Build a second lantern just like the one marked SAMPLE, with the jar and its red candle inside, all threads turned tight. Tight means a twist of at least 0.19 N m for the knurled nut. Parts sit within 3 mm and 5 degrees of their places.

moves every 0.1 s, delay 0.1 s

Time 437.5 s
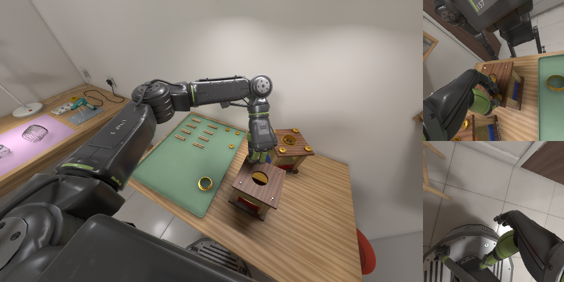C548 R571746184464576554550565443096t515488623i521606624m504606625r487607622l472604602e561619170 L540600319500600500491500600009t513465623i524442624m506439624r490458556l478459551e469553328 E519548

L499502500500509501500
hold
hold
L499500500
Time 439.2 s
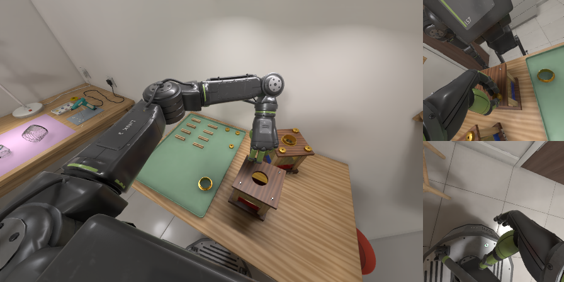C548 R571746184464576554550565443096t515488623i521606624m504606625r487607622l472604602e561619170 L540599319499600500509500600010t514465623i524442624m506439624r490458556l478459551e475552327 E519548

L499494500500488499500
L498497500500483499500
L498499500500482500500e482497503
L499499501500481500500
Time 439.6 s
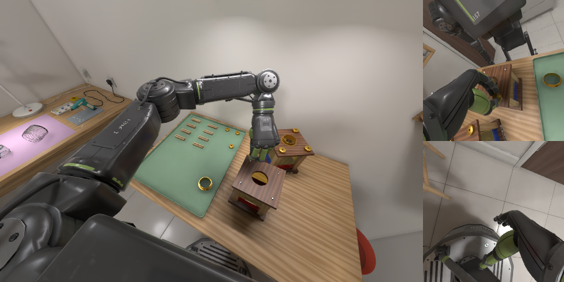C548 R571746184464576554550565443096t515488623i521606624m504606625r487607622l472604602e561619170 L540597319500600500492500600009t514465623i524442624m506439624r490458556l478459551e470552328 E519548

L499499500500481500500
L499499500500481500500
L499499500500481500500
L499499500500481499500
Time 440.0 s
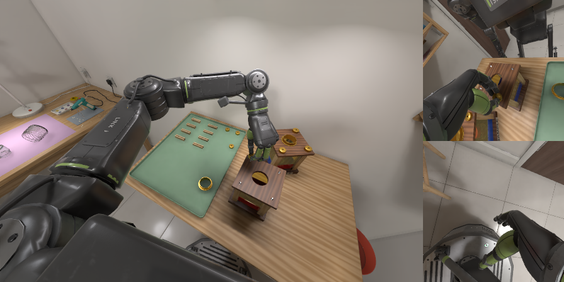C548 R571746184464576554550565443096t515488623i521606624m504606625r487607622l472604602e561619169 L540596319499600500464500593009t514465623i524442624m506439624r490458556l478459551e463551329 E519548

L499499500500481499500e481495501
L499499500500481500500
L499499500500481500500
L500500500500481500500
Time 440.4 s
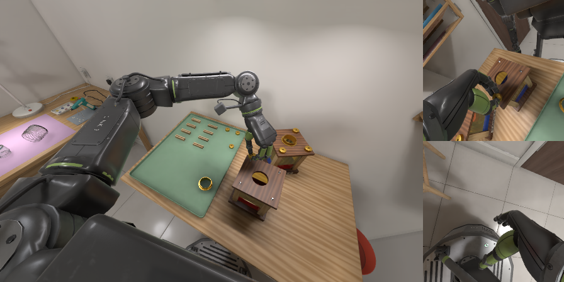C548 R571746184464576554550565443096t515488623i521606624m504606625r487607622l472604602e561619170 L540596319500600500438500579009t514465623i524442624m506439624r490458556l478459551e455549329 E519548

L500499500500481500500
L499499500500482500500e486491498
L499499500500481500500
L499499500500481499500
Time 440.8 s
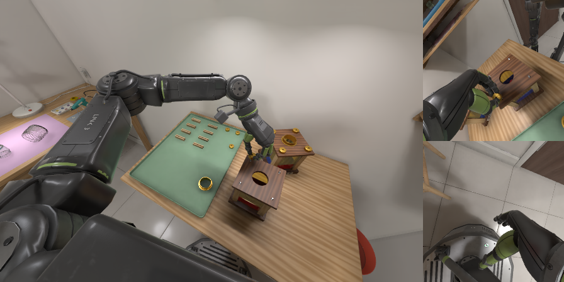C548 R571745184464576554550565443096t515488623i521606624m504606625r487607622l472604602e561619169 L540597319499600500419500558009t514465623i524442624m506439624r490458556l478459551e449547329 E519548

L500499499500481499500
L500499500500481500500
L499499500500481500500e494484497
L499499500500481500500
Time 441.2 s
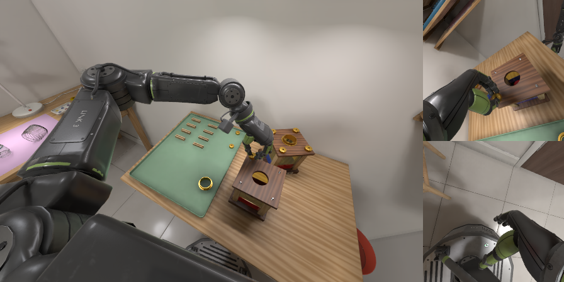C548 R571745184464576554550565443096t515488623i521606624m504606625r487607622l472604602e562619169 L540596319500600500405500532009t514465623i524442624m506439624r490458556l478459551e444542328 E519548

L500499500500481500500
L500499500500481500500
L500499500500481500500e502480495
L500499500500481500500
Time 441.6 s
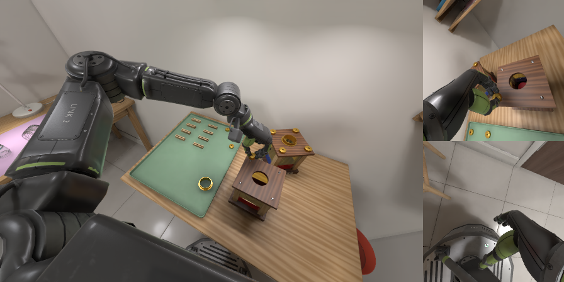C548 R571746184464576554550565443096t515488623i521606624m504606625r487607622l472604602e561619170 L540596319500600500400500504009t514465623i524442624m506439624r490458556l478459551e442535327 E519548

L500499500500481500500
L499499500500481500500
L499500500500481501500
L500499500500481501500
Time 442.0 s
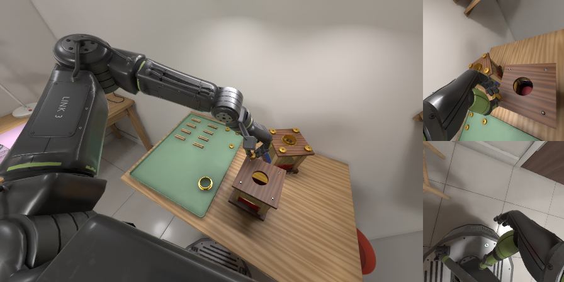C548 R571745184464576554550565443096t515488623i521606624m504606625r487607622l472604602e561619169 L540596319500600500403500475009t514465623i524442624m506439624r490458556l478459551e444528325 E519548

L500499500500481500500
L500499500500481500500
L500499500500481500500
L500499500500480500500e515493499
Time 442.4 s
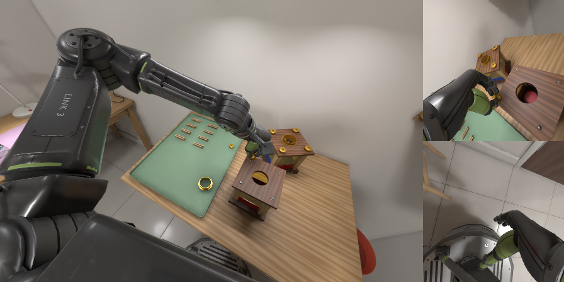C548 R571745184464576554550565443096t515488623i521606624m504606625r487607622l472604602e562619169 L540596319500600500414500449009t514465623i524442624m506439624r490458556l478459551e448526325 E519548

L500500500500481500500
L500500501500481500500
L499500500500481500500
L500499500500481501500
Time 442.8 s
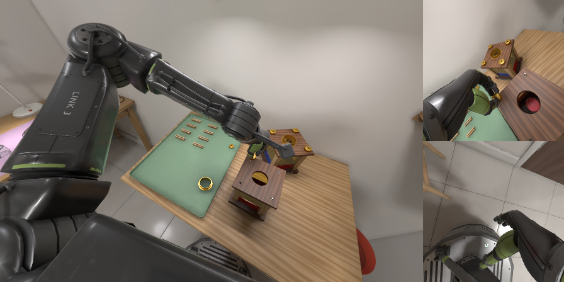C548 R571746184464576554550565443096t515488623i521606624m504606625r487607622l472604602e561619170 L541597319500600500433500426009t514465623i524442624m506439624r490458556l478459551e454525324 E519548

L500499500500481501500e520493496
L500499500500482500500
L499499500500485500500
L499499500500489500500
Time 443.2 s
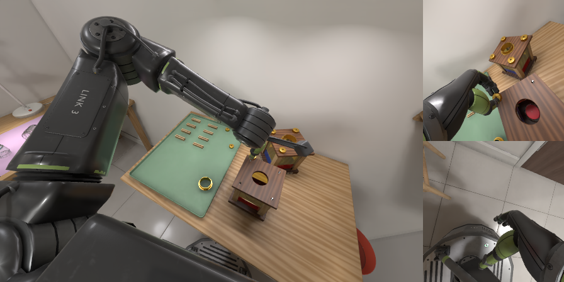C548 R571746184464576554550565443096t515488623i521606624m504606625r487607622l472604602e561619170 L541596319500600500456500410009t514465623i524442624m506439624r490458556l478459551e462523323 E519548

hold
hold
hold
hold
hold
